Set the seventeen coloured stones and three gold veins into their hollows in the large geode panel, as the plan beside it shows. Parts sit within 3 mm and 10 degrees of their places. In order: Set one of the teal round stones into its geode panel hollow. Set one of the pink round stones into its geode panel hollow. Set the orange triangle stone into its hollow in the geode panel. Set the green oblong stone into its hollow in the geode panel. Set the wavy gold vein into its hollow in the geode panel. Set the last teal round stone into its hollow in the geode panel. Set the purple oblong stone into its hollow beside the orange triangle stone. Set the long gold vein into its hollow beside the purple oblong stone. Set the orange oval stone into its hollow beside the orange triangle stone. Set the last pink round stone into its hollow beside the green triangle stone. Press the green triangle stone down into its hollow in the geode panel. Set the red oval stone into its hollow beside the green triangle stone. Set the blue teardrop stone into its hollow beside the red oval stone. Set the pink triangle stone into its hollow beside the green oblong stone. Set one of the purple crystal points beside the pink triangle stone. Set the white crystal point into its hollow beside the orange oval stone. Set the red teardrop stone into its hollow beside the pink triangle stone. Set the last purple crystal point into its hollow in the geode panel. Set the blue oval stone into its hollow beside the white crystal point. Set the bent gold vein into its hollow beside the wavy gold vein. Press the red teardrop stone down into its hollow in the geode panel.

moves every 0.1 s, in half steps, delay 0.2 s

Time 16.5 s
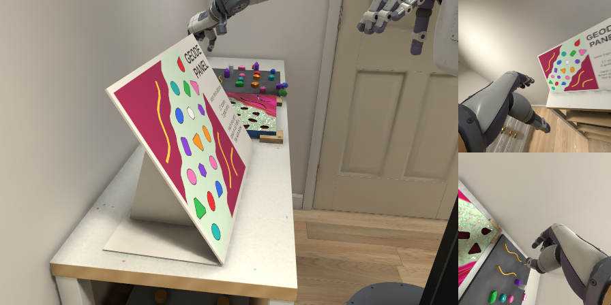C527 R485561555506583556402496517014t515526625i515567626m506544574r490540566l478539560e580507559 L567524395468594487586534537096t515512623i521394624m504394625r487393622l472396602e603457334

R541486558473510508500
R548492560473508508500e551592487
R554500559475508509500e549592480
R558508561476510508500e546586475
R562516559479510508500e540574472
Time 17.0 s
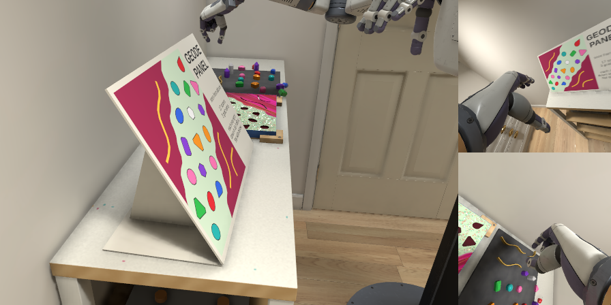C527 R492557566505593536403495526014t515526625i515567626m506544574r490540566l478539560e594531560 L567524395468594487586534537096t515512623i521394624m504394625r487393622l472396602e603457334

R565524553480510506500e537570469
R565528548483508506500e535562469
R565530542485508505500e530556468
R560530535486506503500e526548470
R555530530486506503500e522542471
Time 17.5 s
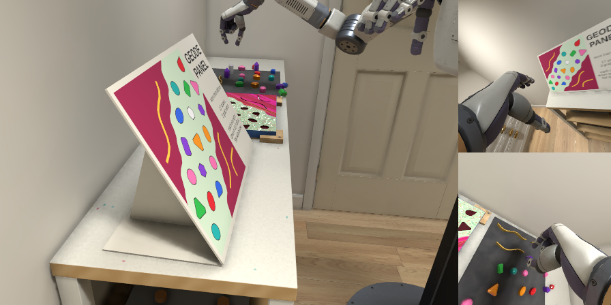C527 R509561581500599515406495535014t515526625i515567626m506544574r490540566l478539560e604551553 L567524395468594487586534537096t515512623i521394624m504394625r487393622l472396602e603457334

R549528524489506503500e519534474
R542526520492506503500e516528477
R534522513494504500500e512522481
R526516511494502500500e508516486
R516510507e505510491
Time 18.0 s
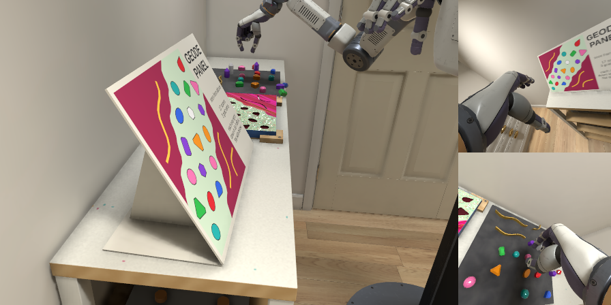C527 R522568588497600504408496540014t515526625i515567626m506544574r490540566l478539560e610561546 L567524395468594487586535537096t515512623i521394624m504394625r487393622l472396602e603457334

R509506503
hold
hold
R497500500
R492500500
